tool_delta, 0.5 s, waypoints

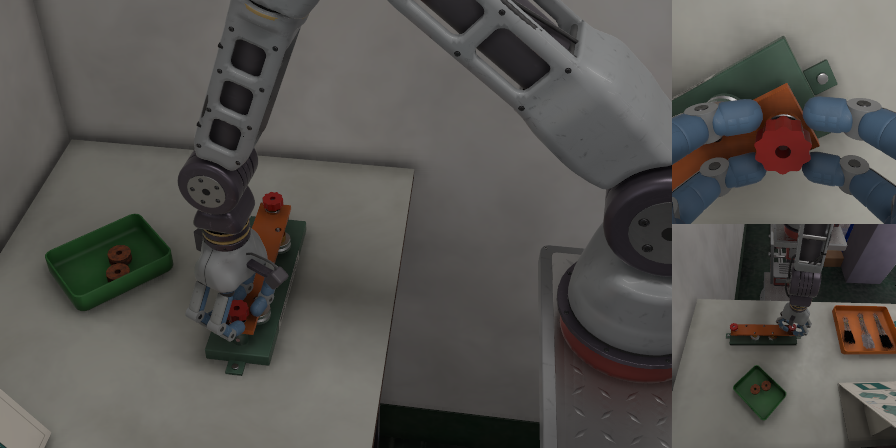R -146 907 823, 0 100 0, -58 0 -81, 21, tips 18 -19 130, 18 18 130, -18 18 130, -18 -19 131. Base. Camera 972, -1 67 74, 100 2 0

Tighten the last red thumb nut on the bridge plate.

R500500500499501361499t500499500i500500500m500500500r500500499 B500500500
